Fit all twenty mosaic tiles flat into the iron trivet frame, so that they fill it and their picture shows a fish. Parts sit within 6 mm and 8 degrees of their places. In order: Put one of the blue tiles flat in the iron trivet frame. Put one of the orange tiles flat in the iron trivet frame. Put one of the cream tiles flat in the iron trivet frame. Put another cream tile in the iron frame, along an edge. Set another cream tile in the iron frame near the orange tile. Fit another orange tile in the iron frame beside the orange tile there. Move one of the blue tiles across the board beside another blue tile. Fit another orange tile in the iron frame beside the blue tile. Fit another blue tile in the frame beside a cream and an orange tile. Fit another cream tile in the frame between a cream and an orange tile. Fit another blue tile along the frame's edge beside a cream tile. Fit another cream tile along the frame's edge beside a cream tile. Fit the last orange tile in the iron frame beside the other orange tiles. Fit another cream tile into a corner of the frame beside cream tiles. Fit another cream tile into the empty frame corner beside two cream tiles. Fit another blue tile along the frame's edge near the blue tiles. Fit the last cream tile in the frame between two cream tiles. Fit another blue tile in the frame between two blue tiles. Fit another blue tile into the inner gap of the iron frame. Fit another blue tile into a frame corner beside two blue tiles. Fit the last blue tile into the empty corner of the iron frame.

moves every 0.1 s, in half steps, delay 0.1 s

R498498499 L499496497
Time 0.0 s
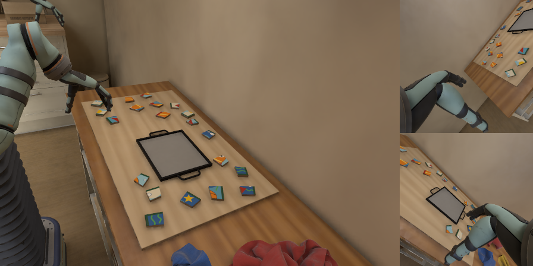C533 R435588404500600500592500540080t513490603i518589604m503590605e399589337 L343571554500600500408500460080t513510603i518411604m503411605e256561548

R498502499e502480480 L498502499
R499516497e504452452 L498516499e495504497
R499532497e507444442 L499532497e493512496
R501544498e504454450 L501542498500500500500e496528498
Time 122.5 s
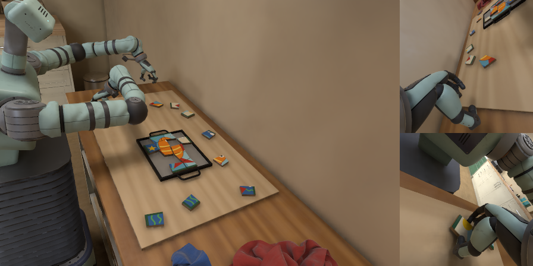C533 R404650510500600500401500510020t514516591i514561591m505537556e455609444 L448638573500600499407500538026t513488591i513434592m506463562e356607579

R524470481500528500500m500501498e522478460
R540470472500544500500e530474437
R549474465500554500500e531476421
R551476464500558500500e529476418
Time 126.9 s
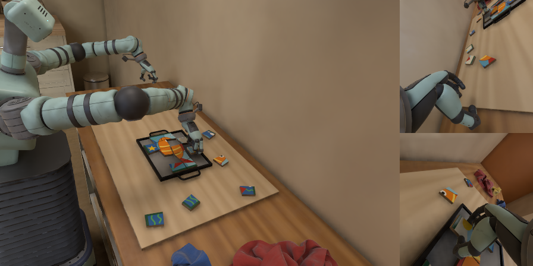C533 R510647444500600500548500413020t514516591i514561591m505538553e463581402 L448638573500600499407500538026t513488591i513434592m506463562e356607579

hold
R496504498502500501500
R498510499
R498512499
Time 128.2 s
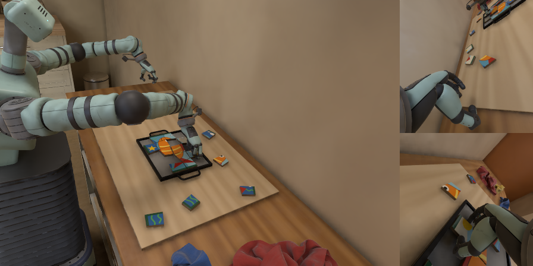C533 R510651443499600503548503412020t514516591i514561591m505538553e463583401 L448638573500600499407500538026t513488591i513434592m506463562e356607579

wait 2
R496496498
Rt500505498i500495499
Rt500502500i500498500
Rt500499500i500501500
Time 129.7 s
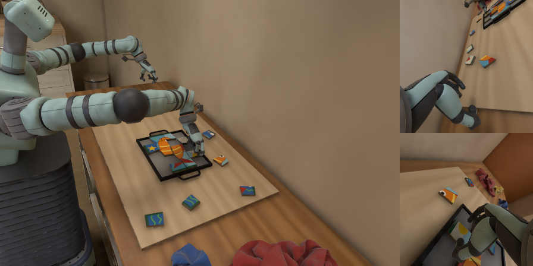C533 R512646442499600502550503413027t513512591i513567592m505536559e463581400 L448637573500600499407500538026t513488591i513434592m506463562e356607579

R577488485498480499500
R584504484499478497500
R581518485497478496500m500500501
R560522487497482496500
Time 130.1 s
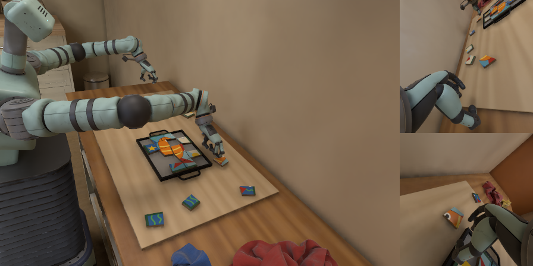C533 R529646440499600501562501422029t513510591i513568592m505536562e464586402 L448638573500600499407500538026t513488591i513434592m506463562e356607579

R535518490499488497500
R516508495
hold
hold
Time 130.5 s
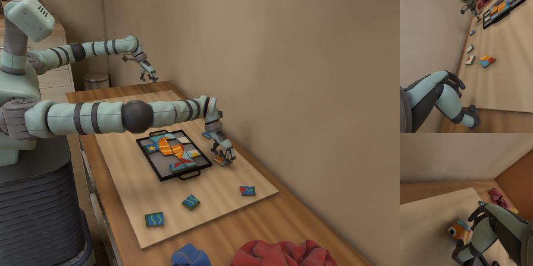C533 R536649438499600500568500426029t513510591i513568592m505536562e465592405 L448637573500600499407500538026t513488591i513434592m506463562e355607579

hold
R496502500
R496508500
R498508499
R498504499t500503500i500497500
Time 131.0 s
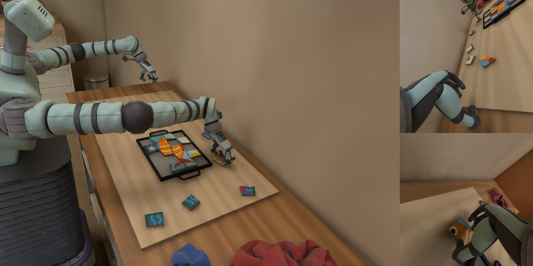C533 R536651438500600500568500426029t513510591i513568592m505536562e465592405 L448638573500600499407500538026t513488591i513434592m506463562e356607579

Rt501507500i501495500
Ri501495500
Ri501495500
R496498498t500499499i500498499
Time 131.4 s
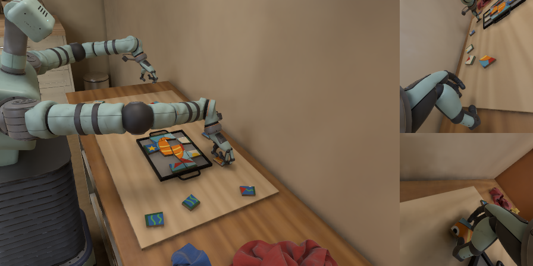C533 R536652439500600500568500426024t514514591i514565592m505536562e465593405 L448637573500600499407500538026t513488591i513434592m506463562e356607579

Rt499501498i500496498m500500499
Rt500504498i501493497m500500497
Rt500506499i501494498
Rm500500497
Rt500506499m500500497
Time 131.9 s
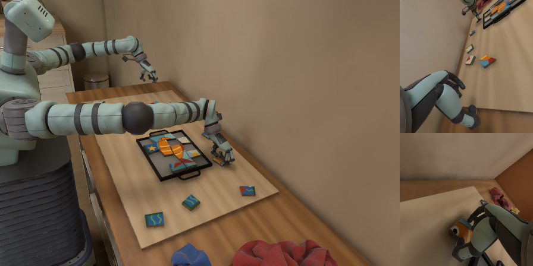C533 R536652439500600500568500426024t514513591i514564591m505536560e465593405 L448638573500600499407500538026t513488591i513434592m506463562e356607579

R496494498
Rm500500497
hold
R498494499
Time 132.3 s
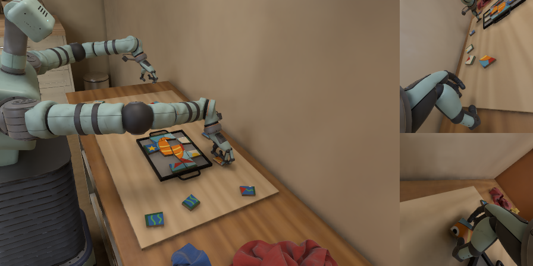C533 R536652439500600500568500426024t513513591i514564591m505537557e465593405 L448638573500600499407500538026t513488591i513434592m506463562e356607579

Rm500500498
R496494498
R496492498
R496488498m500501498
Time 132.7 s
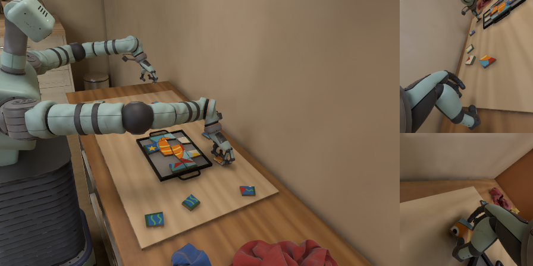C533 R536651439500600500568500426024t513513591i514564591m505537555e465593405 L448638573500600499407500538026t513488591i513434592m506463562e356607579

R496482500500498500500
R487476502500490500500
R476472507500482500500
R459470516500468500500
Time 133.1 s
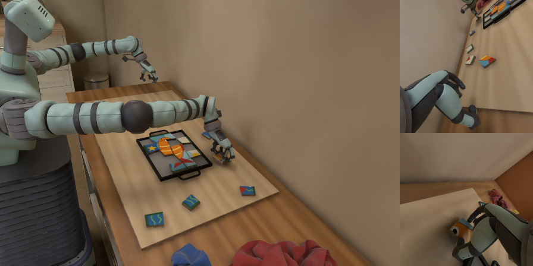C533 R535648439500600500570500429025t513513591i514564591m505538553e465591403 L448638573500600499407500538026t513488591i513434592m506463562e356607579

R444470524500454500500
R436474525500448500500
R434482525502446501500
R435490528502444501500
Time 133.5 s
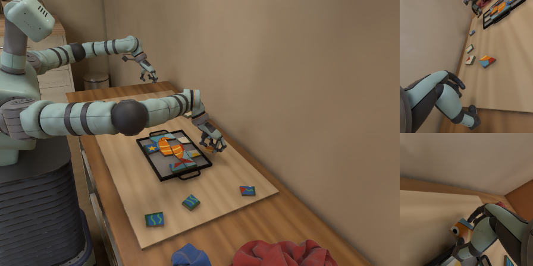C533 R524643444501600500589499454025t513513591i514564591m505538553e463585391 L448637573500600499407500538026t513488591i513434592m506463562e356607579

R435496528499444502500
R435498528499446502500e489494469
R433496527501446503500
R433496527501444503500
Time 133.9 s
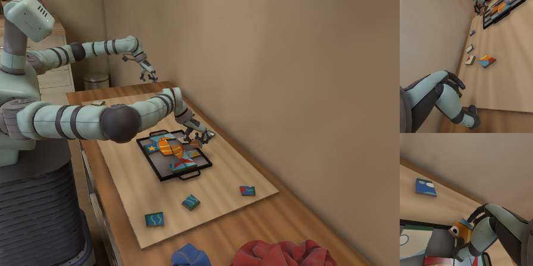C533 R510642450501600500600499494025t513513591i514564591m505538553e460584382 L448638573500600499407500538026t513488591i513434592m506463562e356607579

R435498528502444501500
R436502526502448501500
R441506525499452502500
R456512517499462502500
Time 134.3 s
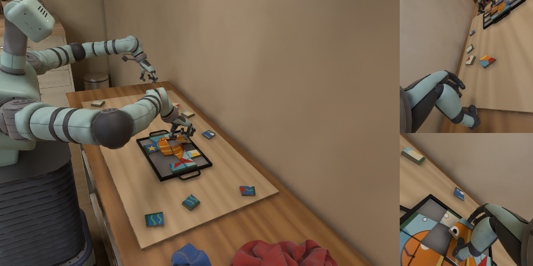C533 R496642456501600500594499535025t513513591i514564591m505538553e457584375 L448637573500600499407500538026t513488591i513434592m506463562e356607579

R474514511502476501500
R486510504502488501500
hold
hold
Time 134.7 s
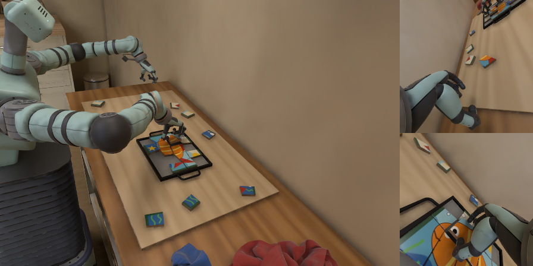C533 R490645459500600500585500553025t513513591i514564591m505538553e457586374 L448638573500600499407500538026t513488591i513434592m506463562e356607579

R498496499
R498498499
R500502500503502504500
R503508499504502505500
R501508498
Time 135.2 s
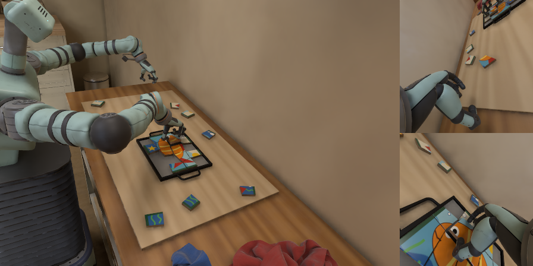C533 R490646459499600501585500553025t513513591i514564591m505538553e457586374 L448637573500600499407500538026t513488591i513434592m506463562e356607579

R498504499
R498502499
R498504499
R498506499
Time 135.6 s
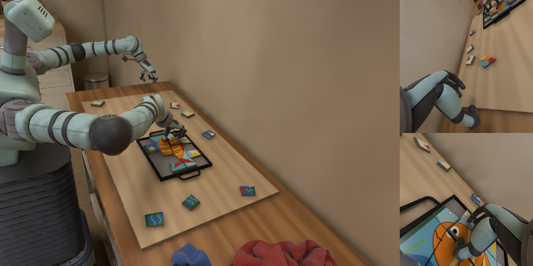C533 R490648459498600502585500552025t513513591i514564591m505538553e457587373 L448637573500600499407500538026t513488591i513434592m506463562e356607579

R498504499
hold
R496498498
hold
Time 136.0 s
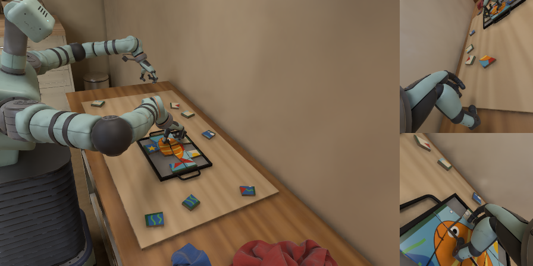C533 R490649459498600502585500552025t513513591i514564591m505538553e457588374 L448638573500600499407500538026t513488591i513434592m506463562e356607579

hold
Rt500505499i500495499
Rt500502500i500498500
Rt500499500i500501500
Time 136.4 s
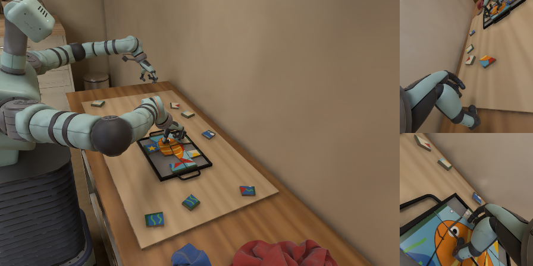C533 R490649459498600502585500552025t513513591i513564591m505538553e457588374 L448637573500600499407500538026t513488591i513434592m506463562e356607579

R498490499t499498500i500502500
R499482502t500500499i500500499
R500476516500498500500t500496501i500504500m500499504
R504472534500496500500t500496501i499505501m500500505
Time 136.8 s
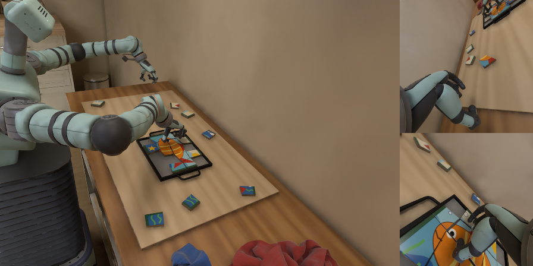C533 R490647460498600502585501552026t513512591i513565591m505538553e457587374 L448637573500600499407500538026t513488591i513434592m506463562e356607579

R509470562500490500500m500500505
R512472586499486497500m500500505
R515482597499486497500m500500505e525502591
R516492600499484497500
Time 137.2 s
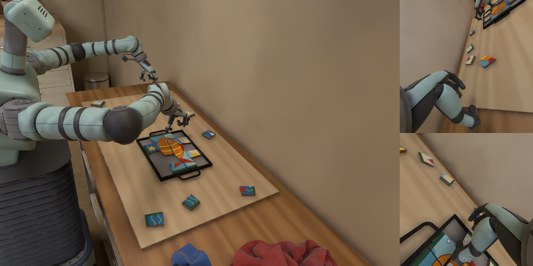C533 R493642475498600501581501559032t513508592i512570592m505537559e461587385 L448638573500600499407500538026t513488591i513434592m506463562e356607579

R515496602501484498500m500500502
R515498602501484498500
R515506602501484498500
R515514602502484496500
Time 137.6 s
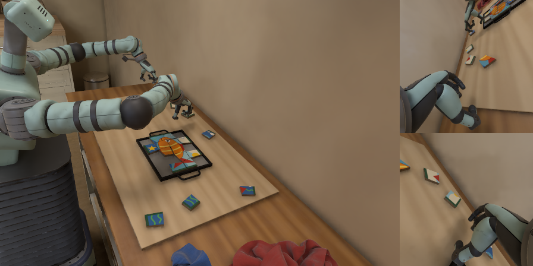C533 R497642498498600500573501569033t513508592i512570592m505537562e465589406 L448638573500600499407500538026t513488591i513434592m506463562e356607579

R515520597500484496500
R516524588499486497500
R510524565501490498500
R506520540502494496500
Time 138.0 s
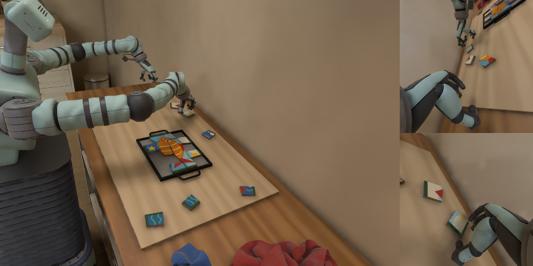C533 R500647519499600499565502576033t513508592i512570592m505537562e462596429 L448638573500600499407500538026t513488591i513434592m506463562e356607579

R503508515
R500500500
R497498496
hold
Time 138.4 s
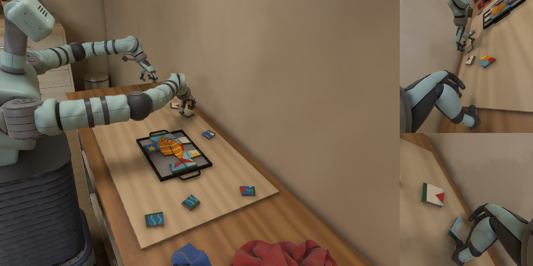C533 R501649523500600500563500578033t513508592i512570592m505537562e460599435 L448637573500600499407500538026t513488591i513434592m506463562e355607579

hold
R499504497
R497510496
R497510496
R498506495t500503499i500497499
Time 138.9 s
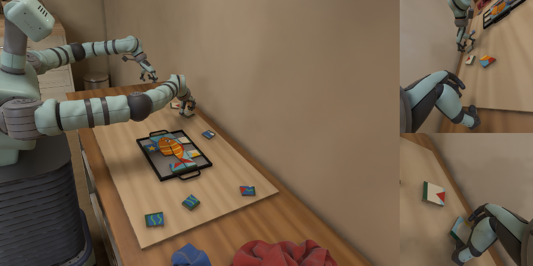C533 R501651523500600500563500578033t513508592i512570592m505537562e460600435 L448638573500600499407500538026t513488591i513434592m506463562e355607579

R497500496502500501500t501505499i501495499
hold
R497496496t500504499i500495500
Rt500502500i500499500
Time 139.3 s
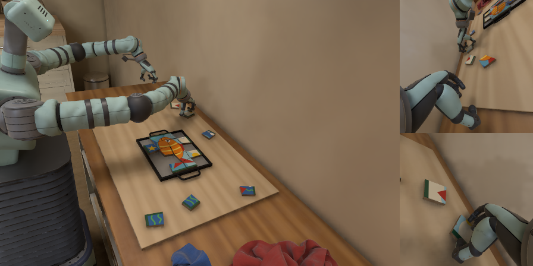C533 R501652523500600500563500577027t514512591i513567591m505537562e460601435 L448638573500600499407500538026t513488591i513434592m506463562e355607579

Rt499503499i500497499
Rt500505499i501495498m500500498
Rt500507499i501493498m500500497
hold
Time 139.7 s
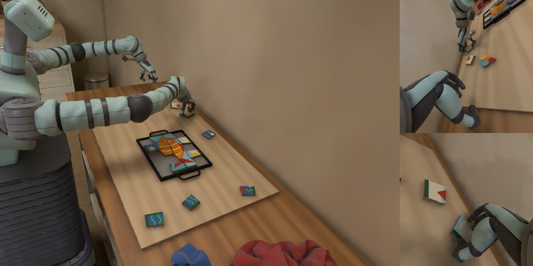C533 R501652523500600500563500577027t513512591i513567591m505537561e460601435 L448638573500600499407500538026t513488591i513434592m506463562e355607579

Rm500500497
hold
Rm500500497
R499494497
hold
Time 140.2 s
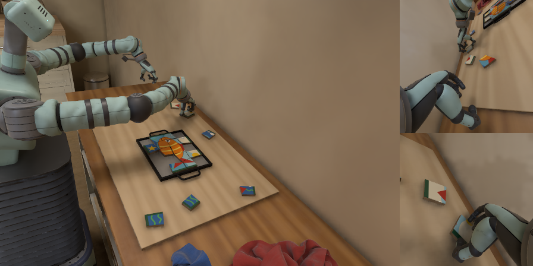C533 R501652523500600500563500577027t513512591i513567591m505537557e460601435 L448638573500600499407500538026t513488591i513434592m506463562e355607579

R497494496m500500498
R497492496
R497492496
R497488496m500501498
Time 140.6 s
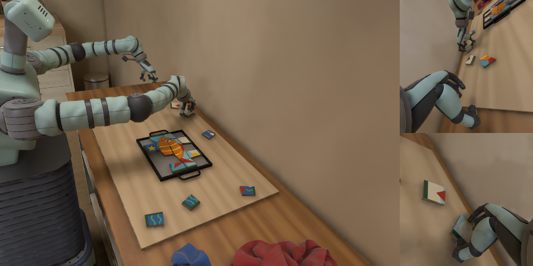C533 R501651523500600500563500577027t513512591i513567591m505537555e460601435 L448638573500600499407500538026t513488591i513434592m506463562e355607579

R499484493500498500500
R501476478500492500500
R503472456500484500500
R510470423500472500500e523492428
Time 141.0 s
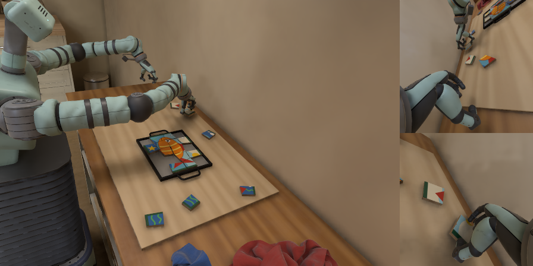C533 R502647520500600500560500580027t513512591i513567591m505538553e461600433 L448638573500600499407500538026t513488591i513434592m506463562e355607579

R515470394500460500500
R518470380500452500500
R518474375499450502500
R518482375499450502500
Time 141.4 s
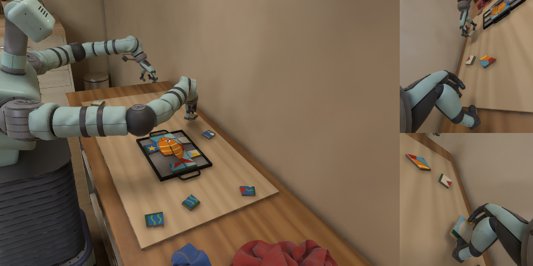C533 R505642497501600500532500595027t513512591i513567591m505538553e465599412 L448637573500600499407500538026t513488591i513434592m506463562e355607579

R520492376499450502500
R520498376499450502500
R518498375499450502500
R518496375499450502500
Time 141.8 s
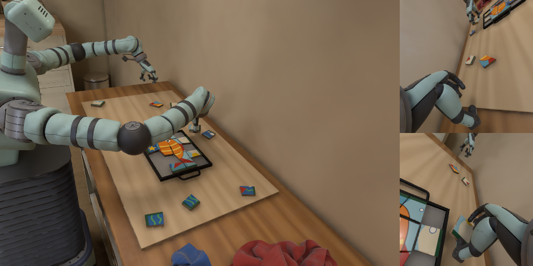C533 R510641470500600500495500600027t513512591i513567591m505538553e465602394 L448638573500600499407500538026t513488591i513434592m506463562e356607579

R518498375499450502500e496502482
R518506380500452500500e498510495
R516512391500456500500e500526512
R511518417499466502500e504526523
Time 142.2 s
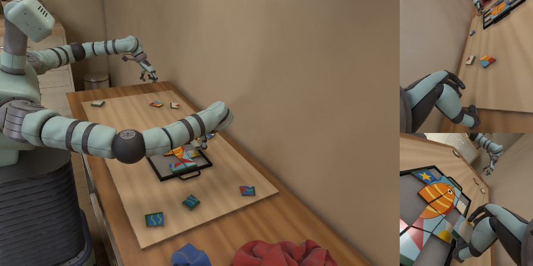C533 R514641444501600501460499592027t513512591i513567591m505538553e464604387 L448637573500600499407500538026t513488591i513434592m506463562e356607579

R503520449497478501500e504522523
R499510477497490501500e504514518
R498502492
hold
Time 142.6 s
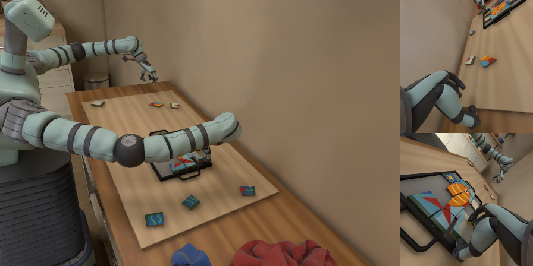C533 R516645434500600500447499585027t513512591i513567591m505538553e464609388 L448638573500600499407500538026t513488591i513434592m506463562e356607579

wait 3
R496496500
hold
R494496499
hold
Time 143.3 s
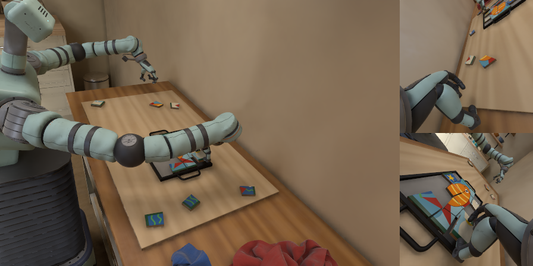C533 R516645434499600500447500585027t513512591i513567591m505538553e464609389 L448637573500600499407500538026t513488591i513434592m506463562e356607579

hold
hold
R496502498499500502500
R496508498495502504500
R496506498
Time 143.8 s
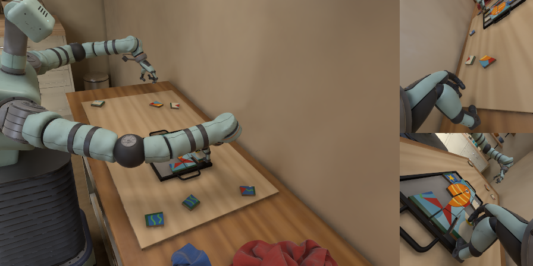C533 R515646434499600500448500585027t513512591i513567591m505538553e464609389 L448637573500600499407500538026t513488591i513434592m506463562e356607579

R496504498e501512514
R496504500
R496504500
R496504498
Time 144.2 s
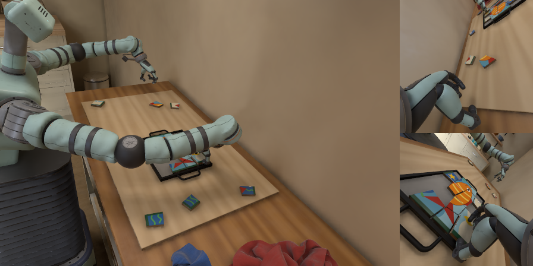C533 R515648434497600498448500586027t513512591i513567591m505538553e464611390 L448638573500600499407500538026t513488591i513434592m506463562e356607579

R496504500
hold
hold
R496496498
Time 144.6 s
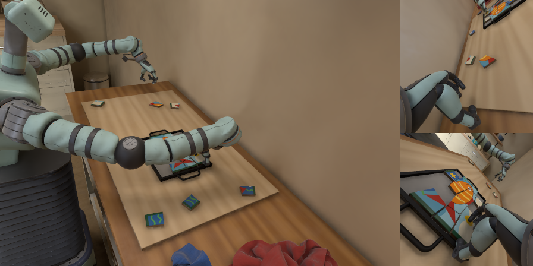C533 R515649434497600498448500586027t513512591i513567591m505538553e464611390 L448637573500600499407500538026t513488591i513434592m506463562e356607579

hold
Rt501505499i500495499
Rt500502500i500498500
Rt500499500i500501500
R496490500t499498500i500502500
R495482502t500499500i500501500
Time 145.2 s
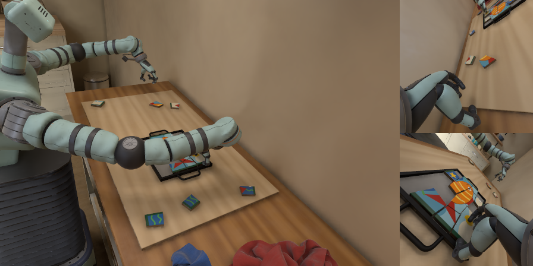C533 R515649434497600498448500586028t513512591i513567592m505538553e464611390 L448637573500600499407500538026t513488591i513434592m506463562e356607579

R483476511500498500500t500496501i500503501m500499504
R464472524500494500500t500497501m500499506
R439470544500490500500m500499506
R418470562503486499500m500500505
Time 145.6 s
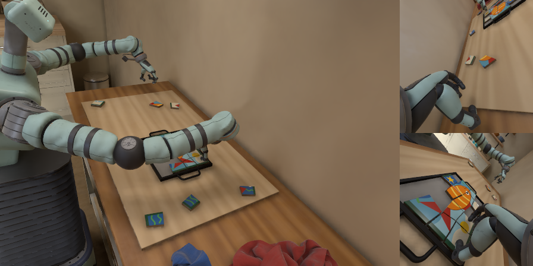C533 R512645437498600498446501584031t513509592i513569592m505537556e463610387 L448637573500600499407500538026t513488591i513434592m506463562e356607579

R406472572502482501500m500500504
R402474574502482501500
R402482576502482501500
R400492575502482501500
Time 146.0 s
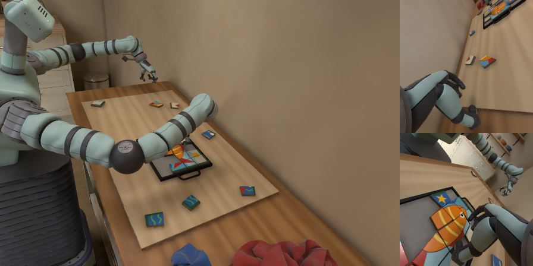C533 R493639452499600498437501577032t513508592i513570592m505537562e463611384 L448637573500600499407500538026t513488591i513434592m506463562e356607579

R402496576502482501500
R402496576502482501500
R402498576502482501500
R402498576502482501500
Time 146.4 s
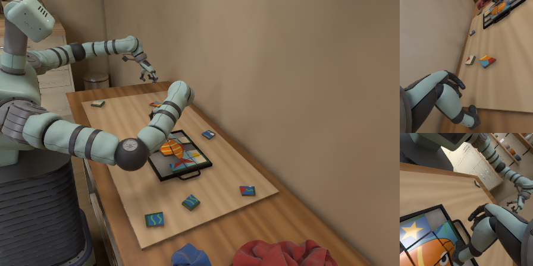C533 R472639468500600498427501568032t513508592i513570592m505537562e464613391 L448637573500600499407500538026t513488591i513434592m506463562e356607579

R402496576502482501500
R402496576502482501500
R402496574504482502500
R402496574504482502500
